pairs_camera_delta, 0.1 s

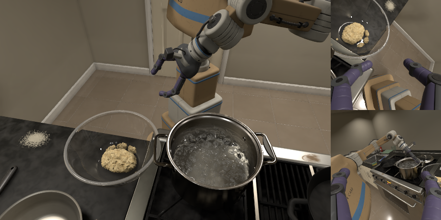R -99 -549 833, 59 60 -54, -77 61 -17, 126, tips 0 -74 146, 0 74 147. L -18 -81 649, -64 43 64, -33 -90 27, 56, tips 0 40 146, 0 -32 146. Camera 680, -1 -73 -68

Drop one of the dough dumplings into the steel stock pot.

R: position x=+0 y=+0 z=+0 rotation rx=-0.1 ry=-0.1 rz=+0.0 | L: position x=-29 y=+18 z=-5 rotation rx=-2.2 ry=+3.4 rz=-8.8 grip=+6 thumb thumb_x=+0 thumb_y=+0 thumb_z=+0 index index_x=+0 index_y=-6 index_z=+1
